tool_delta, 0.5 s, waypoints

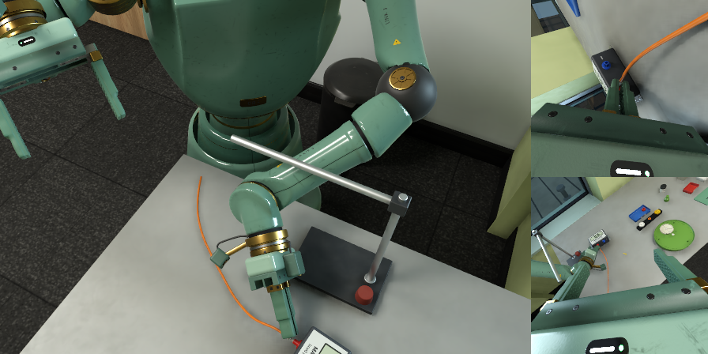R -237 422 401, 44 60 -67, -85 2 -53, 110. L 40 728 263, 24 46 -85, 37 77 52, 4. Camera 772, 0 79 61, 100 0 0

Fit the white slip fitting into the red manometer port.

R500500501 L494500507500499500498
